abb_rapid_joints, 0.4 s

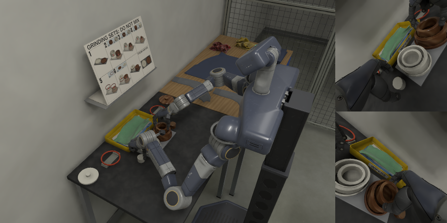R joints 29 73 -99 95 35 -71 77, 532 -67 78, 0 0 -100, 100 0 0, 63, tips 14 9 124, 24 87 125, 6 88 125, -10 43 56, -22 42 51. L joints 51 43 -74 94 40 -67 5, 533 160 61, 0 -1 -100, -91 42 0, 66, tips 15 -6 125, 24 -87 126, 6 -87 125, -10 -40 66, -22 -39 60. Torso joints 604. Base. Camera -92 982 1170, 38 -68 -63, -87 -49 1
T_ROB_R: MoveAbsJ [28.9,72.6,-98.9,94.6,35.2,-71.5,76.9], vmax, fine, tool0;
T_ROB_R: g_MoveTo 63.2;
T_ROB_R: Set_thumb [14.2,8.9,124.1];
T_ROB_R: Set_index [23.7,86.7,125.2];
T_ROB_R: Set_middle [6.1,87.6,125.2];
T_ROB_R: Set_ring [-10.0,42.5,56.1];
T_ROB_R: Set_little [-21.8,41.5,51.0];
T_ROB_L: MoveAbsJ [50.9,43.1,-73.6,94.3,39.6,-67.1,5.3], vmax, fine, tool0;
T_ROB_L: g_MoveTo 66.2;
T_ROB_L: Set_thumb [14.7,-5.6,124.8];
T_ROB_L: Set_index [24.0,-87.0,125.6];
T_ROB_L: Set_middle [5.9,-86.7,125.3];
T_ROB_L: Set_ring [-10.2,-39.9,65.9];
T_ROB_L: Set_little [-21.5,-38.9,59.7];
Set_torso [603.7];
Set_base [0.0,0.0,0.0];

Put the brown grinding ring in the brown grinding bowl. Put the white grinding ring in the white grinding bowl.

T_ROB_R: MoveAbsJ [28.7,72.3,-99.1,94.3,34.9,-71.3,77.0], vmax, fine, tool0;
T_ROB_R: g_MoveTo 48.7;
T_ROB_R: Set_thumb [17.2,44.9,116.2];
T_ROB_R: Set_index [21.0,66.7,123.3];
T_ROB_R: Set_middle [6.2,70.4,122.2];
T_ROB_R: Set_ring [-10.1,42.8,56.0];
T_ROB_R: Set_little [-21.4,41.5,50.9];
T_ROB_L: MoveAbsJ [50.9,41.8,-74.6,93.4,37.9,-65.7,5.1], vmax, fine, tool0;
T_ROB_L: g_MoveTo 59.1;
T_ROB_L: Set_thumb [14.7,-9.3,124.8];
T_ROB_L: Set_index [24.0,-84.1,125.7];
T_ROB_L: Set_middle [5.9,-83.6,125.3];
T_ROB_L: Set_ring [-10.2,-40.0,65.7];
T_ROB_L: Set_little [-21.3,-38.9,59.8];
Set_base [0.2,0.0,0.0];
